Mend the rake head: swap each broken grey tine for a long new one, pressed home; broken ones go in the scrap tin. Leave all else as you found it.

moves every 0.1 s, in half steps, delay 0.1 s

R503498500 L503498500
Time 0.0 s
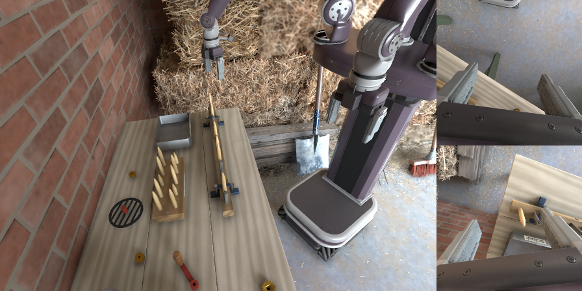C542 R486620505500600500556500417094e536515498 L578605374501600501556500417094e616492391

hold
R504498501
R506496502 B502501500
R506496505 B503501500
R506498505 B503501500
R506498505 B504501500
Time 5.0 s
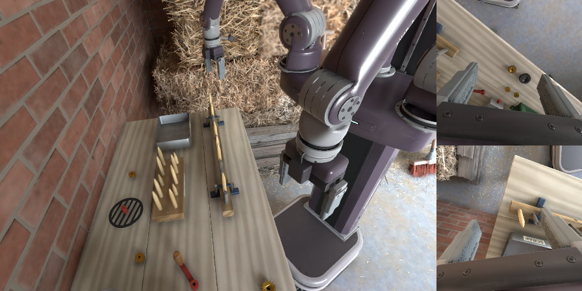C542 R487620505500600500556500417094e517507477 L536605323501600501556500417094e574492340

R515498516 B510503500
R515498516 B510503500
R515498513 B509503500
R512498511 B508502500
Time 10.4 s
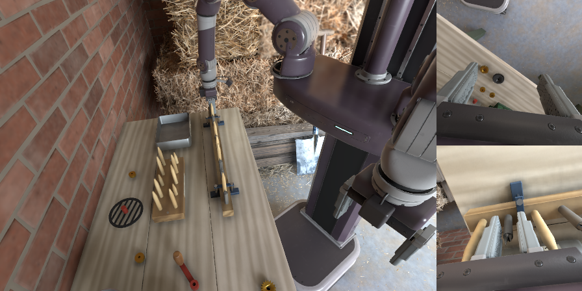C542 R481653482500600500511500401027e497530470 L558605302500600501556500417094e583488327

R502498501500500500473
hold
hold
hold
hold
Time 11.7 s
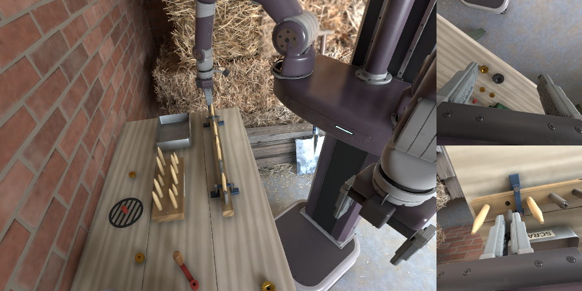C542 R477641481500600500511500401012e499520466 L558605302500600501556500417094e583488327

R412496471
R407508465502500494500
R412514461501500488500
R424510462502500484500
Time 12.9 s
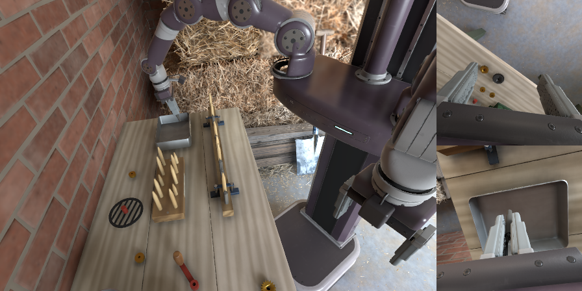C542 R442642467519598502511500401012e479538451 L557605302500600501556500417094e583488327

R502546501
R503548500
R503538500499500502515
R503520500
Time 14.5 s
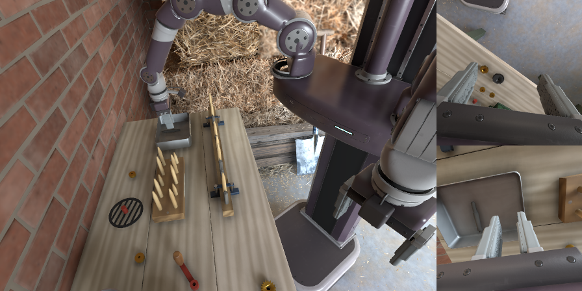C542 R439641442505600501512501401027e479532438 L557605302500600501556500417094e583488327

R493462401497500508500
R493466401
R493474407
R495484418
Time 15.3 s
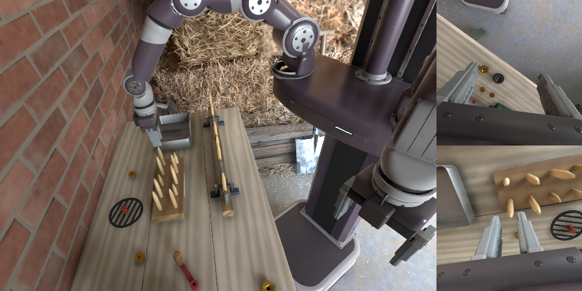C542 R435632407500600500512500401027e482525416 L557605302500600501556500417094e583488327

hold
hold
hold
R502516501
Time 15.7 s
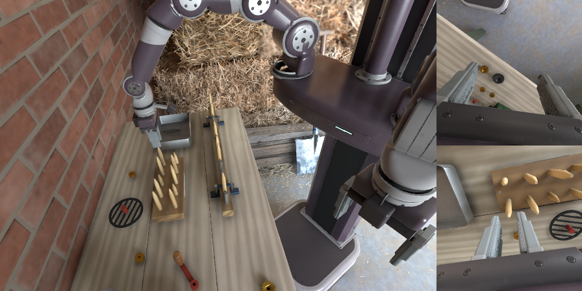C542 R435633407500600500512500401027e482525415 L558605302500600501556500417094e583488327

R502538501
R502554501
R502560501
R502560501
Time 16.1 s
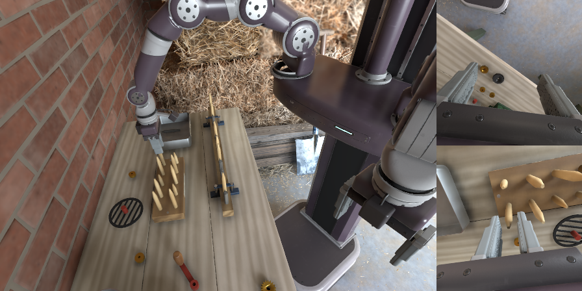C542 R435642407501600500512500401027e480531415 L557605302500600501556500417094e583488327

R503556502
R502544501
R503528500
R503512500
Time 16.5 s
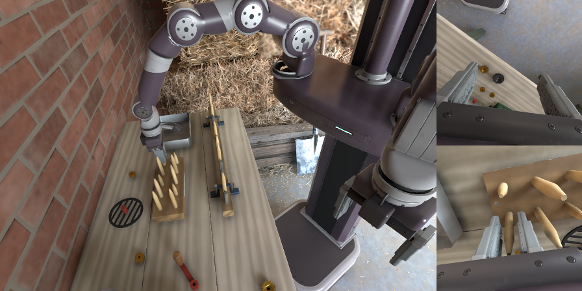C542 R435653407501600500512500401027e477541415 L557605302500600501556500417094e583488327

R502502501
hold
R503498500500502500473
hold
hold
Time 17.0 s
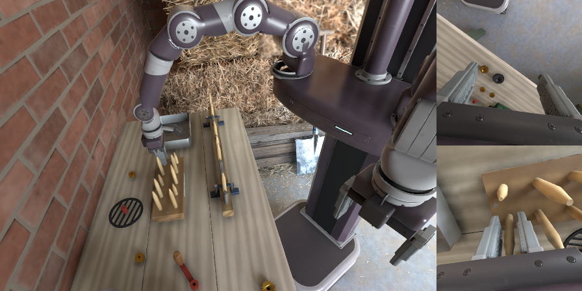C542 R435655407501600500511500401022e476543415 L558605302500600501556500417094e583488327

hold
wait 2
R500482500
R500464500
R503452500
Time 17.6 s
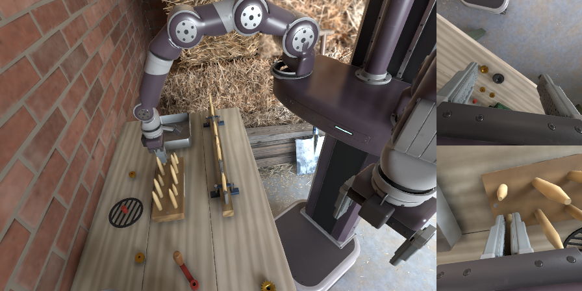C542 R435654407501600500511500401012e477542415 L557605302500600501556500417094e583488327

R506446505
R522450521
R539462538500500500500
R554478559
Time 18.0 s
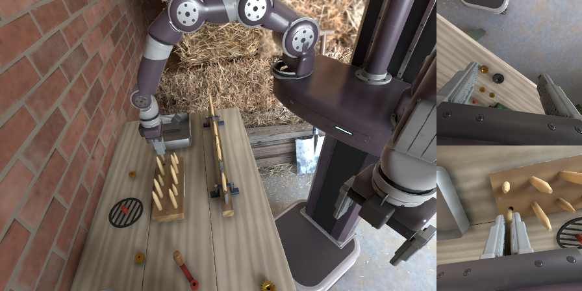C542 R437643409500600500511500401012e480532416 L557605302500600501556500417094e583488327

R563490577
R560498591
R556502597
R549504600
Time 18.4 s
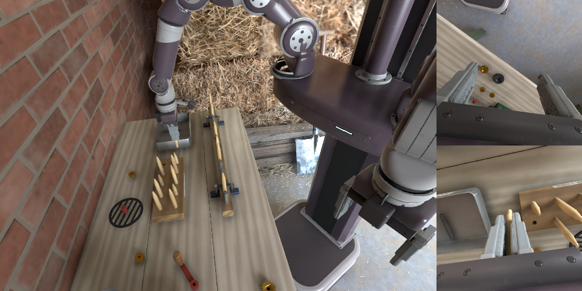C542 R449640425500600499511499401012e484523426 L558605302500600501556500417094e583488327

R542502602
R537498606
R534498606
R534498606
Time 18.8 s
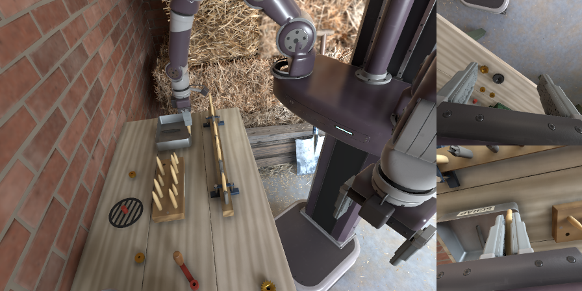C542 R459641447500600499511499401012e488521442 L557605302500600501556500417094e583488327

R534496606
R539496602
R547498596
R555504574
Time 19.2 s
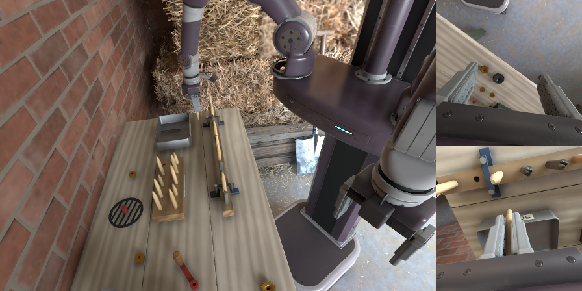C542 R467640470500600499511499401012e493521457 L557605302500600501556500417094e583488327

R560510551500500500500
R553510526
R539506508
R520502500
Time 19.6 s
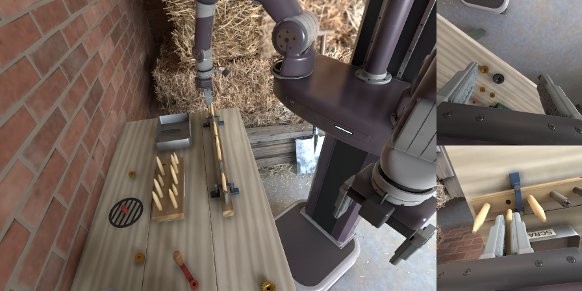C542 R479642482500600499511499401012e500521467 L558605302500600501556500417094e583488327

R506498499
hold
hold
R500508500
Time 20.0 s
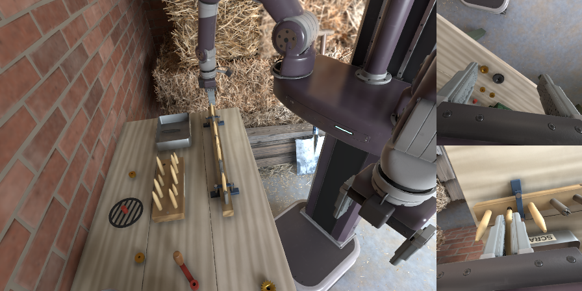C542 R481643482500600500511500401012e501521467 L557605302500600501556500417094e583488327

R500516500
R500518500
R501516498
R501508498
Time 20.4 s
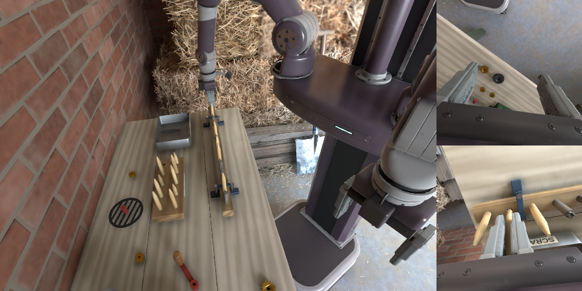C542 R481646482500600499511499401012e500524468 L557605302500600501556500417094e583488327

hold
R503498500
hold
R503500500
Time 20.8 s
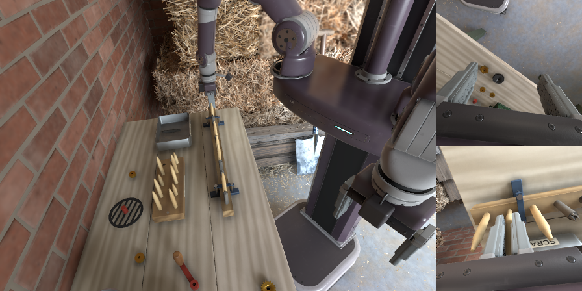C542 R481647482500600500511500401012e499525469 L558605302500600501556500417094e583488327

R503512500
R501524498
R501524498
R503520500
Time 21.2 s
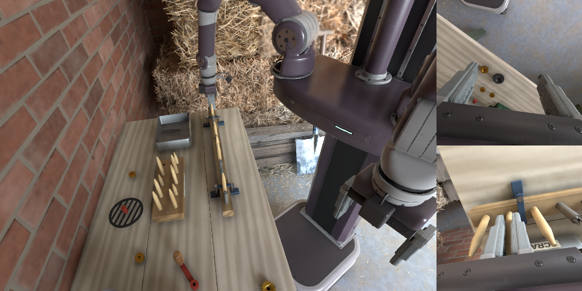C542 R481650482500600499511499401012e498527469 L558605302500600501556500417094e583488327

R503514500
R503512500
R503512500
hold
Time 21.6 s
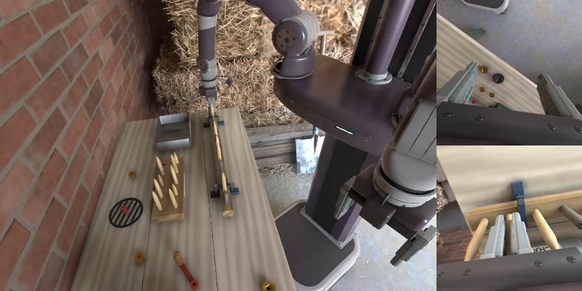C542 R481653482500600500511500401012e497530470 L558605301500600501556501417094e582488327

hold
R503504500
R503498500
R503496500
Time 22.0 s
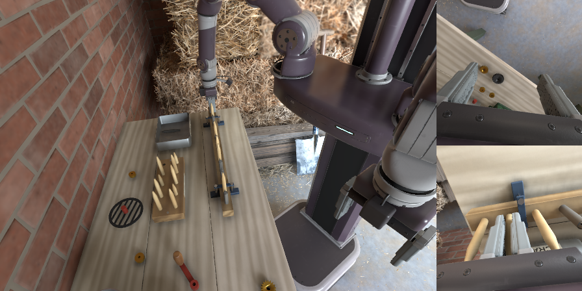C542 R481653482500600500511500401012e497530470 L558605302500600501556501417094e583488327

hold
hold
R503496500500500500515
hold
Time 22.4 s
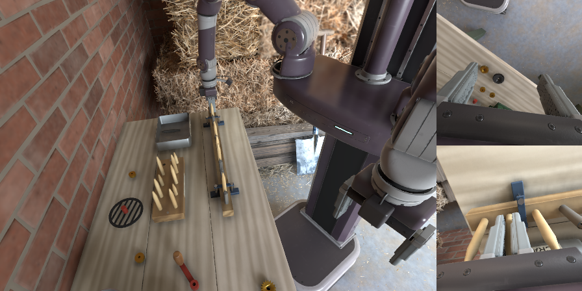C542 R481653482500600500511500401012e498529470 L557605302500600501556500417094e583488327

hold
hold
R504498501
R518492503
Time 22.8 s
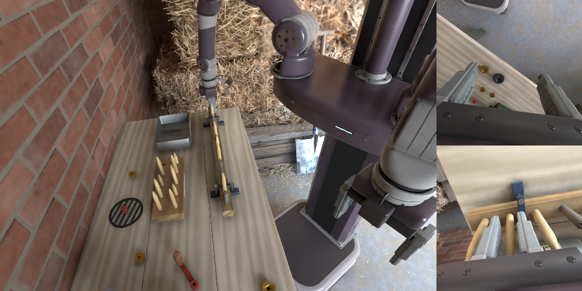C542 R481652482500600500511500401027e498529470 L558605302500600501556500417094e583488327

R536488501
R548488488e514480508 Le502500501
R552492466
R541496443
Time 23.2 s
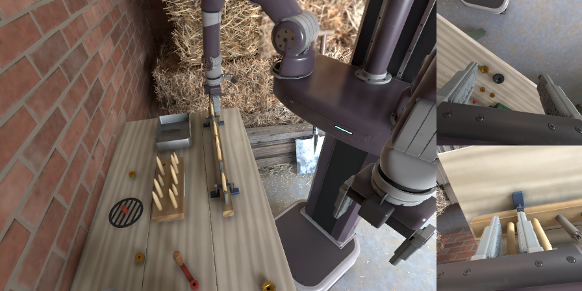C542 R488651482500600500511500401027e500526471 L557605302500600501556500417094e583488327

R528502424e498498454 Le498500499
R507506421e498506437 Le497500498
R489508430e490510439 Le497500498
R471506452e478508455
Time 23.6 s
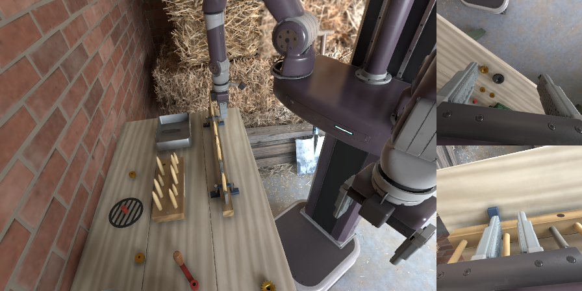C542 R493651467500600500511500401027e500526462 L558605302500600501556500417094e582488327

R457504474e466508475 Le500498500
R459504492e465506490 Le502500501
R470502501e477504498 Le503500502
R484498501e491500499
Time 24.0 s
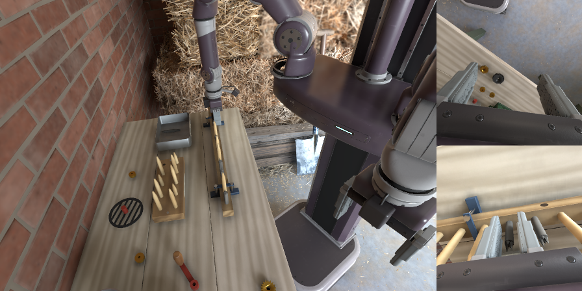C542 R486653459500600500511500401027e493527456 L558605302500600501556500417094e582487327

R496496499e501500498
hold
R503498500500500500473
hold
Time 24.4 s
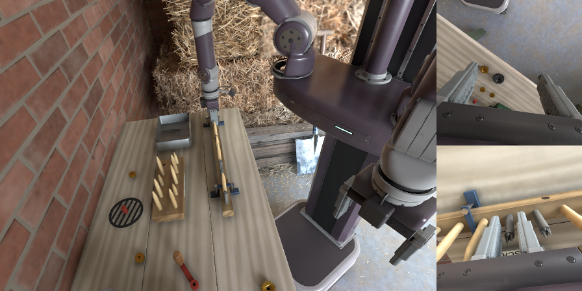C542 R483653460500600500511500401027e491527456 L557605302500600501556500417094e583488327

hold
hold
hold
hold
R501488498
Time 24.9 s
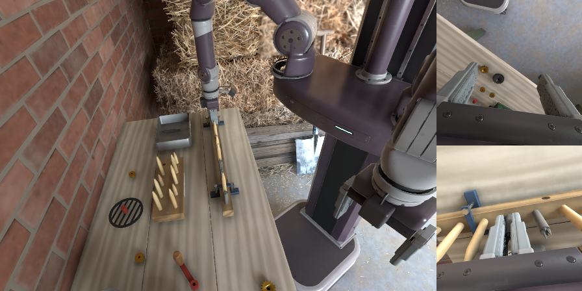C542 R483653460500600500511500401012e491527456 L558605302500600501556500417094e583488327

R501474498
R500450500e500452500 Le502500501
R494442501
R476448500
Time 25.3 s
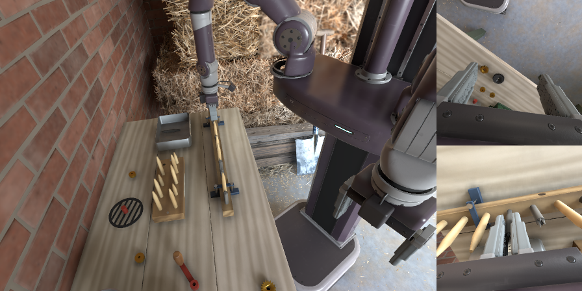C542 R483646460500600500511500401012e491522456 L557605302500600501556500417094e583488327

R451460499
R430478501
R417492502
R410502504501500496500
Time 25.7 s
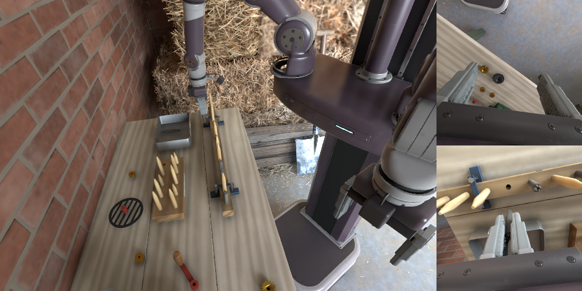C542 R473639460501600500511500401012e491516453 L558605302500600501556500417094e583488327

R407508507501500488500
R415512508502500484500
R424510509504500481500
R440506508504498484500
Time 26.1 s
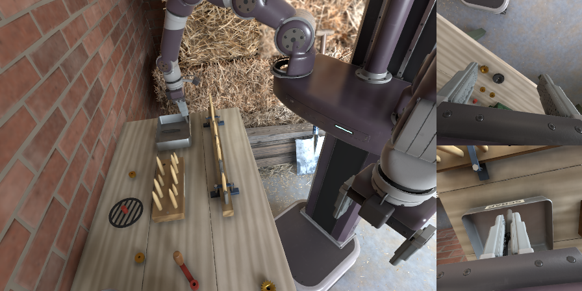C542 R453641462510600500511499401012e483526450 L557605302500600501556500417094e583488327

R457502508503498490500
R479500505501500496500
hold
R503498500
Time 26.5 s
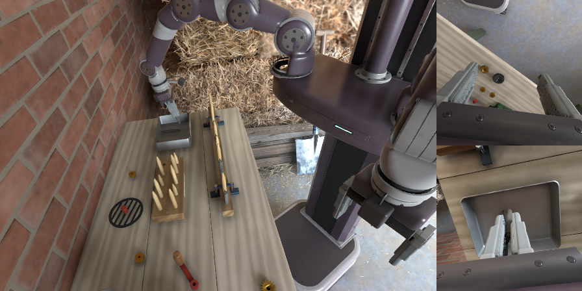C542 R442642464520598502511500401012e478536449 L557605302500600501556500417094e583488327

hold
R501502498
R503522500
R503542500
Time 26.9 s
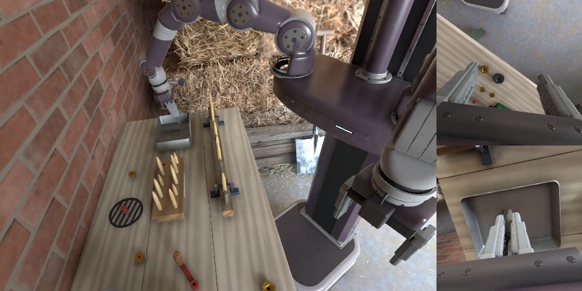C542 R442642463519598502511500401012e477537449 L557605302500600501556500417094e583488327

R503546500
R503536500502500501515
R506520499
R503504500
